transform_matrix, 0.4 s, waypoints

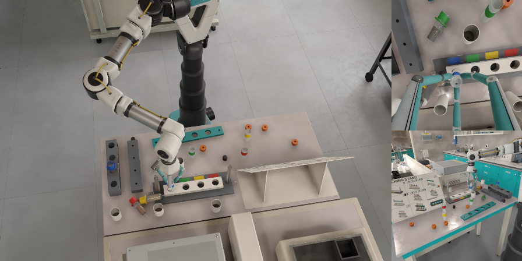R 570 -380 87, 0 0 -100, 82 58 0, 23, tips 0 -19 199, 15 8 199, -15 9 199. Base. Camera 1296 -630 1624, -50 25 -83, 44 90 1
matrix: -0.576 0.818 0.005 0.570 0.818 0.576 -0.004 -0.380 -0.006 0.002 -1.000 0.087; gripper: 0.023; thumb: 0.000 -0.019 0.199; index: 0.015 0.008 0.199; middle: -0.015 0.009 0.199
base: 0.000 0.000 0.000

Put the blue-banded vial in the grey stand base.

matrix: -0.576 0.818 -0.001 0.571 0.818 0.576 -0.008 -0.380 -0.006 -0.006 -1.000 0.075; gripper: 0.009; thumb: 0.000 -0.008 0.196; index: 0.000 -0.001 0.193; middle: 0.001 0.000 0.194
